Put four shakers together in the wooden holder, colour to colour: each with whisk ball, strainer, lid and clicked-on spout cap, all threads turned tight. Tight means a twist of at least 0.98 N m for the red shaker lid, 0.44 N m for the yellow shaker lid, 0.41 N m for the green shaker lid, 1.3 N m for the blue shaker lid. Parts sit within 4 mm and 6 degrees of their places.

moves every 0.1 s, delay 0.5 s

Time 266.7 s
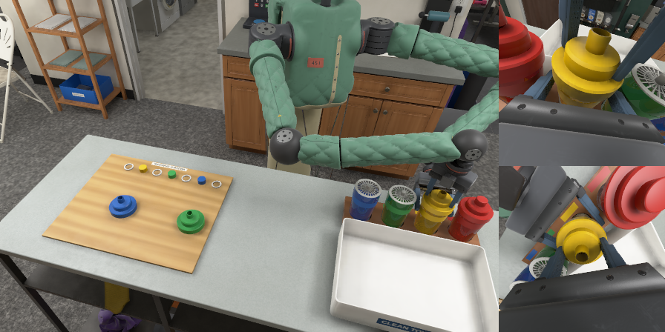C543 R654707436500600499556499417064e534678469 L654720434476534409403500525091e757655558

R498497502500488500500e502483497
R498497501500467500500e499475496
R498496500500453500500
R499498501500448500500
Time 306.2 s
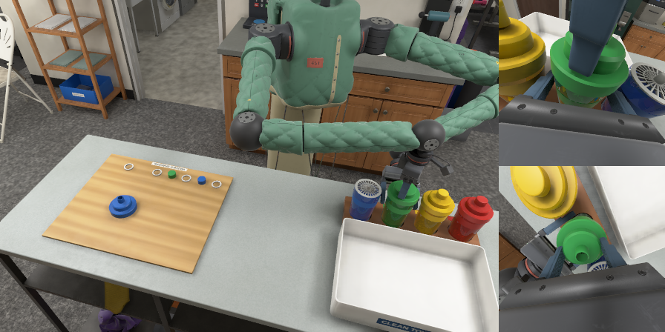C543 R628704443502600501445502416065e503661466 L628720441476534409403500525092e747658542

R499492502
R500494504
R499498504 L498497502499500500500
R499501502
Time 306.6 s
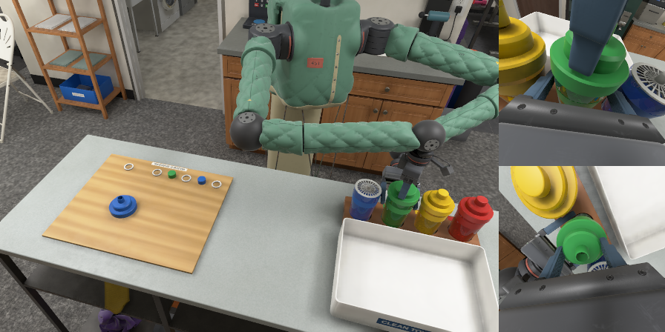C543 R628704443501600501445502416065e503661466 L628721441476535409403500525092e747658542

R499504500
R499506500
R499507501
R499509502
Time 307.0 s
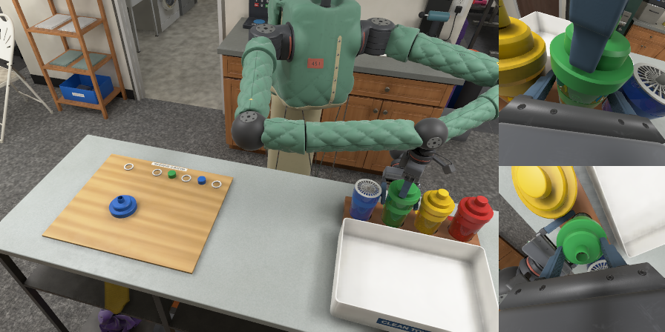C543 R628703444500600500445500417065e504659466 L628720441476534409403500525092e747658542

hold
hold
hold
hold
